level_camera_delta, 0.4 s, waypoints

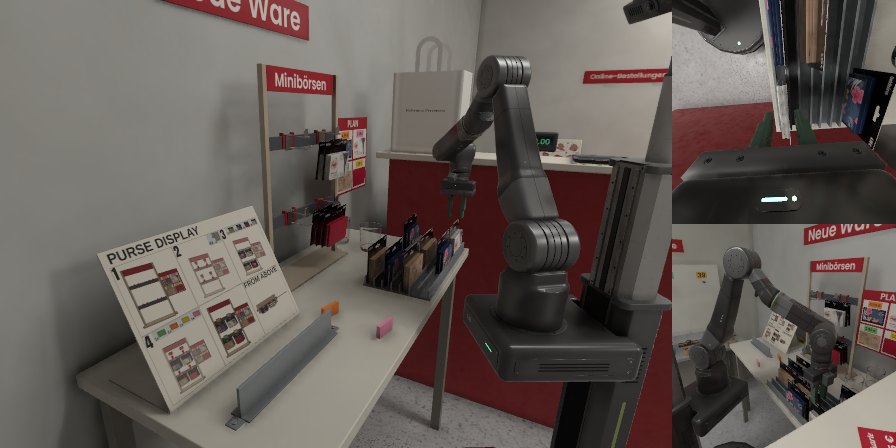R 432 361 1342, 0 100 0, -88 0 48, 30. Base. Camera 524, 0 29 96, 100 -1 0

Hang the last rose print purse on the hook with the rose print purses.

R495555508500500500488 B500500500
